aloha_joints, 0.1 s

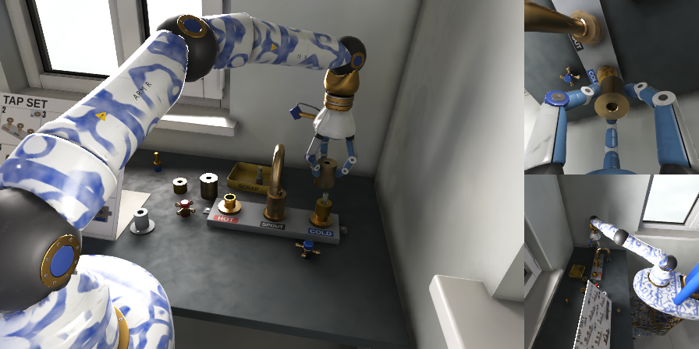R joints -9 65 -61 60 54 81 -8, 635 -174 162, 0 0 -100, 84 -55 0, 40, tips 0 -27 146, 24 14 146, -24 14 146. Torso joints 560. Base. Camera -78 -299 564, 79 32 -52, 40 -91 6
[-0.156, 1.137, -1.071, 1.043, 0.937, 1.409, -0.143, 0.28, 0.000, -0.027, 0.146, 0.024, 0.014, 0.146, -0.024, 0.014, 0.146, 0.560, 0.000, 0.000, 0.000]

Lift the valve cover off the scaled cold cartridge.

[-0.185, 1.192, -1.090, 0.961, 0.981, 1.433, 0.016, 0.18, 0.000, -0.011, 0.140, 0.006, 0.003, 0.137, -0.005, 0.003, 0.136, 0.559, 0.000, 0.000, 0.000]
